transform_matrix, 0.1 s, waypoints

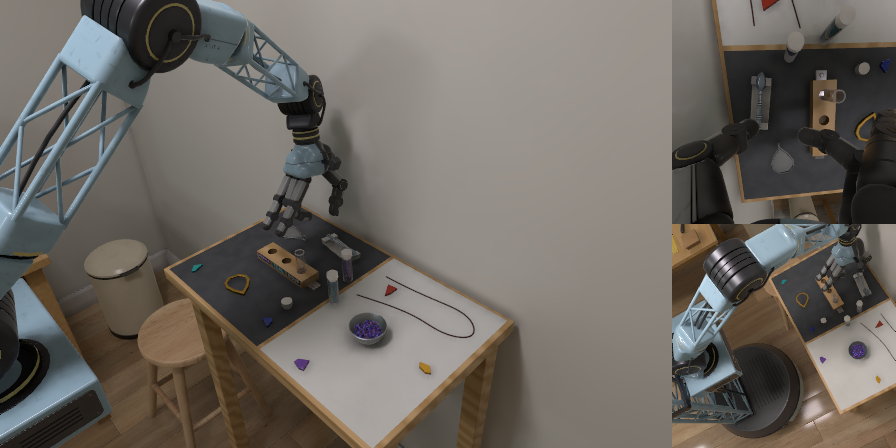R 750 28 114, -8 -19 -98, -99 11 6, 50, tips 0 -46 172, 30 121 160, 0 27 160, -30 121 160. Base. Camera 93 -757 766, 56 62 -55, 72 -70 -5
matrix: -0.095 -0.992 -0.084 0.750 -0.975 0.110 -0.193 0.028 0.201 0.063 -0.978 0.114; gripper: 0.050; thumb: 0.000 -0.046 0.172; index: 0.030 0.121 0.160; middle: 0.000 0.027 0.160; ring: -0.030 0.121 0.160
base: 0.000 0.000 0.000

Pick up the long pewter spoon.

matrix: -0.164 -0.982 -0.090 0.775 -0.986 0.165 0.007 0.032 0.008 0.090 -0.996 0.090; gripper: 0.028; thumb: 0.000 -0.030 0.158; index: 0.030 0.125 0.157; middle: 0.000 0.021 0.160; ring: -0.030 0.125 0.157
base: -0.001 0.000 0.000
